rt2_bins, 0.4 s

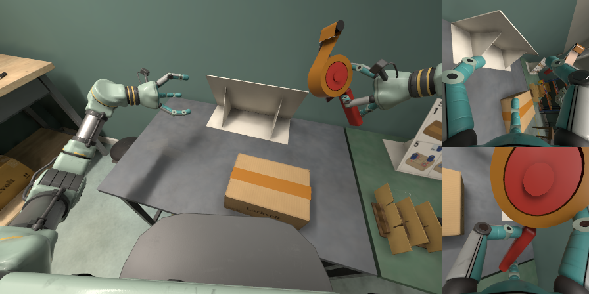R 564 -329 330, 56 52 -65, 74 -67 9, 119, tips 0 4 130, 82 49 139, -92 48 135. L 643 169 274, 46 -85 -25, 12 -22 97, 112, tips 0 64 147, 55 -32 146, -55 -32 147. Base. Head 3 50. Camera 104 3 637, 64 4 -77, 5 -100 0

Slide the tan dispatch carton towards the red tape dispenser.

0 112 88 100 142 189 54 42 128 128 128 128 128 128 128 128 128 128 128 128 128 128 128 55 128 128 128 128 128 128 128 128 128 128 128 128 128 128
